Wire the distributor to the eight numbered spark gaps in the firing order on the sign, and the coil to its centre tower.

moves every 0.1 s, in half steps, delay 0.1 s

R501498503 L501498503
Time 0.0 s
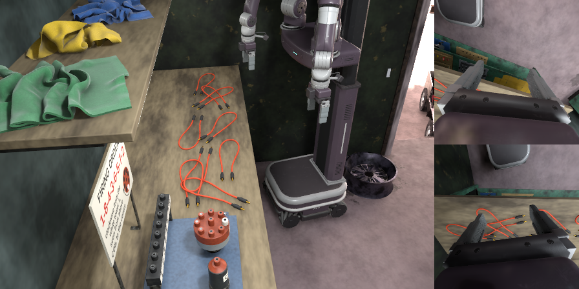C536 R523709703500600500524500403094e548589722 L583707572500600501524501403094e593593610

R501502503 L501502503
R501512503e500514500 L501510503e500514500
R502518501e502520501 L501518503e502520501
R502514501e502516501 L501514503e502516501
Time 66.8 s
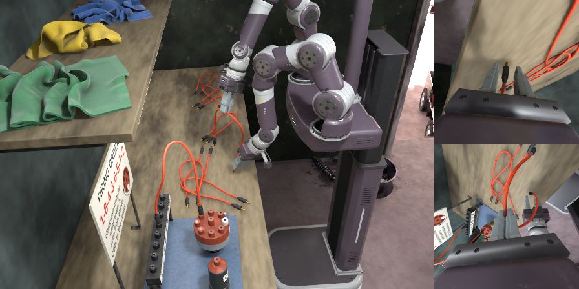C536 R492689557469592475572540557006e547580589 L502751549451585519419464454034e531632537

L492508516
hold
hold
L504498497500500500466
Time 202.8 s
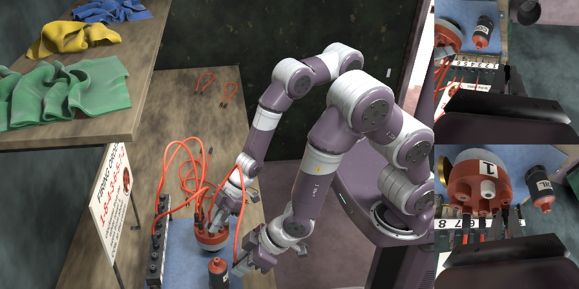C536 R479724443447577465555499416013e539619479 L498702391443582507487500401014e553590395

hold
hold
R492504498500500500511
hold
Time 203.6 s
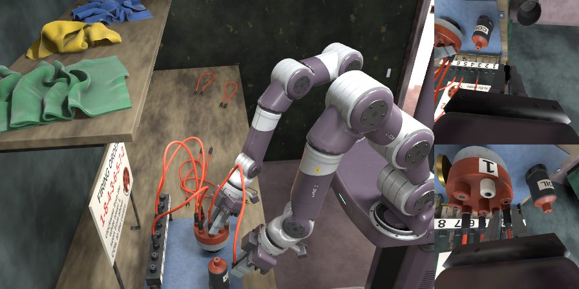C536 R478724443447577465554500416024e539619479 L497702391443582508487500401014e553590395

R518474513
R531462520
R538456523 L502496505
R540452527 L491496518497502501500
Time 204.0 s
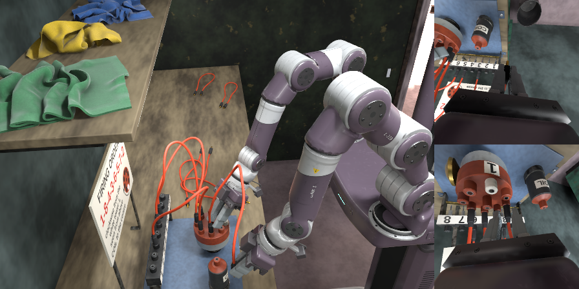C536 R482718446447577465555499416024e542614481 L497702391443582508487500401014e553590395

R545450531 L475498532495504502500
R554444540501502498500 L459502547492506503500
R564440547504506493500 L447502558494506504500
R568444556508512484500 L444500564495504502500
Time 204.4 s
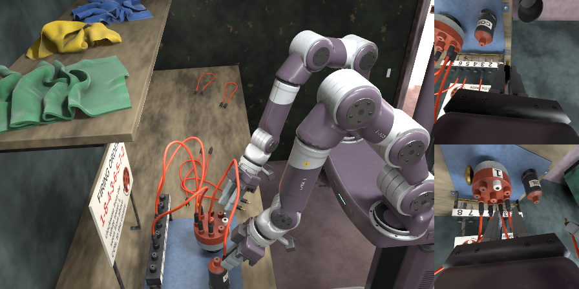C536 R492707453447578466554499416024e552603486 L490702398443582506484496401014e551591399

R567454560511518478500 L443500566
R561466557512522475500 L443500566499500502500
R553476551511524472500 L441500565
R546480547511524472500 L440500564504498500500
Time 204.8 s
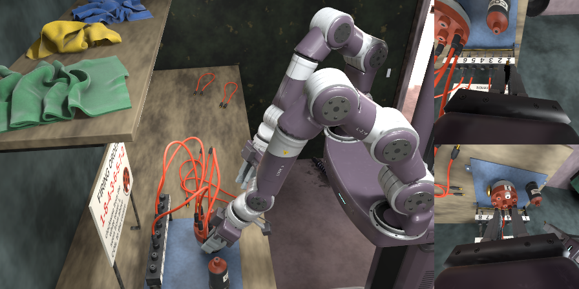C536 R505698465456587478542498409024e565591493 L477703412442581504483493402014e545594408

R544484546511526472540e508466506 L439502566507498499500e482514518
R543484544510526471540e505472507 L440502564507498499500e471530532
R542484541507526472540 L440502562507496499500e467530531
R541484538506524474531 L436500558509496500500
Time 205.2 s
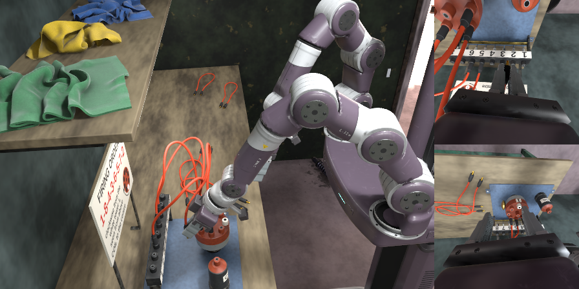C536 R514694474471595492524498403064e568584495 L464704425443582507485497401014e539600416

R539486535505522476500 L435502555507498499500
R530488526505518480500 L438504545
R521492517504514487500 L441504533
R512494508 L451504523498498504500
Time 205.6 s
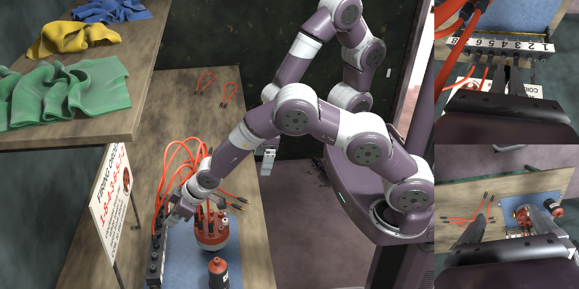C536 R520692480485599498509499400094e571581497 L450705435444583509486502401014e532608421

L463508513
L472514506
L479516503
L488510501
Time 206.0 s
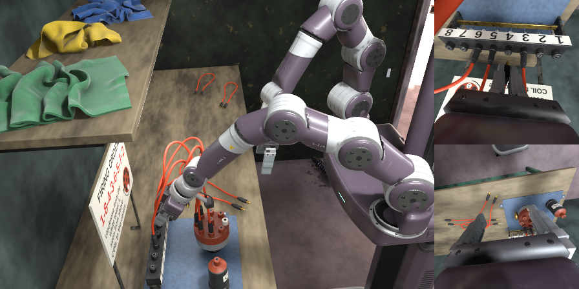C536 R521691481487599499507500400094e571581497 L442708439443582508486501401014e528615423

hold
hold
L503498499
L503498499498500499500
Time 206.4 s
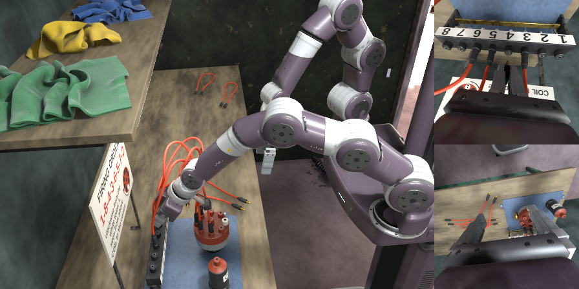C536 R521692481487599499507500400094e571581497 L441709439443582508486501401014e526617424

hold
hold
L500506500
L499514502
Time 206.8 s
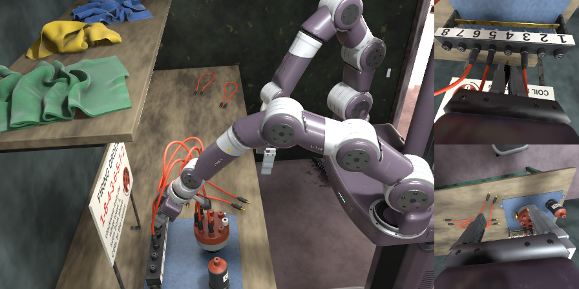C536 R521692481487599499507500400094e571581497 L440709439443582508486500401014e526617424

L499518502
L499518502
L500518500
L503516499
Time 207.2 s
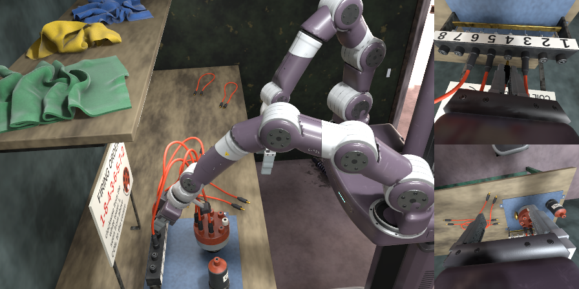C536 R521692481487599499507500400094e571581497 L440713439444582508486500401014e525620424

L503518499
L503520499
L501524498
R500500500 L501530498
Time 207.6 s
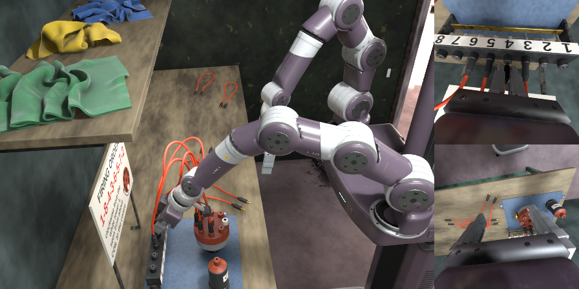C536 R521691481487599499507500400094e571581497 L440716439443582508486500401014e524623424

L501528498499498497500
L498532499500498496500
L498536499499500493500
R494500499499500497500 L498540499
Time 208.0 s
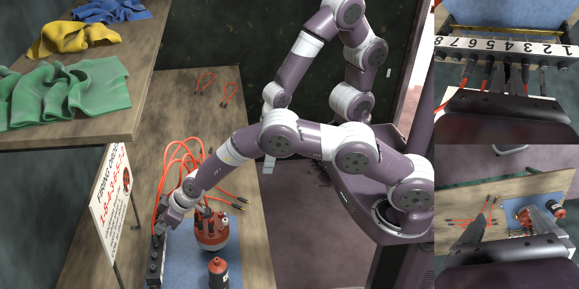C536 R522691481487599499507500400094e571581497 L440717439442581508487500401014e524625424

L498540499
L498540499
R494502499 L498540499499500493500
L498536499
